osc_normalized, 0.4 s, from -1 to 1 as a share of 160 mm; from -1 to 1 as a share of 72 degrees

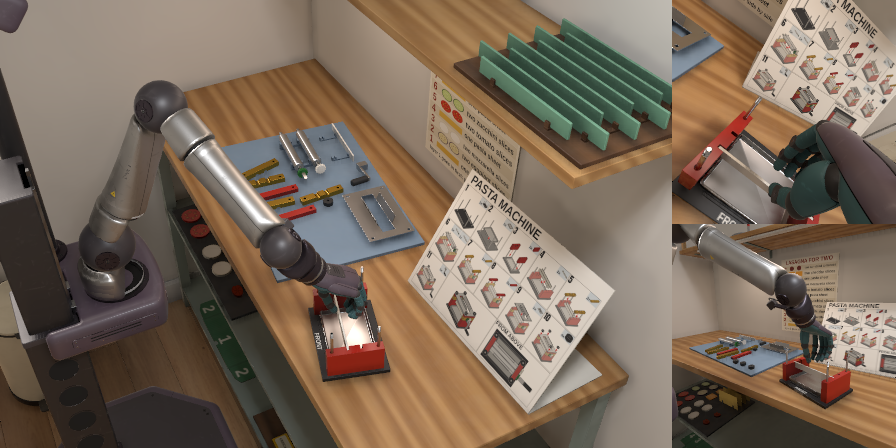R 446 -325 107, 2 1 -100, 98 -19 2, 14, tips 16 32 124, 21 62 126, 4 62 125, -12 62 121, -28 64 109. Base. Camera -47 -1334 1290, 33 68 -65, 90 -44 -1

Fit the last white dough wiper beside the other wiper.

[0.238, 0.455, 0.189, 0.000, 0.000, 0.000, 0.71, 0.000, 0.000, 0.000, 0.000, 0.000, 0.000, 0.000, 0.000, 0.000, 0.000, 0.000, 0.000, 0.000, 0.000, 0.000, 0.000, 0.000, 0.000]
